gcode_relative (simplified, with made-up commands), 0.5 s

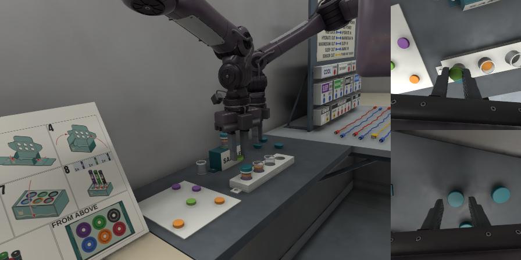R 543 -237 38, 0 0 -100, 28 -96 0, 42. L 412 53 84, 1 0 -100, -32 -95 0, 23. Base. Camera -10 601 324, 71 -67 -23, -70 -71 -9

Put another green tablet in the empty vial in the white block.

T1 G91 G1 X-0.1 Y-0.3 Z0.0
T2 G91 G1 X-16.0 Y-104.7 Z-9.1 A-0.2 B0.3 C0.0 S19.8
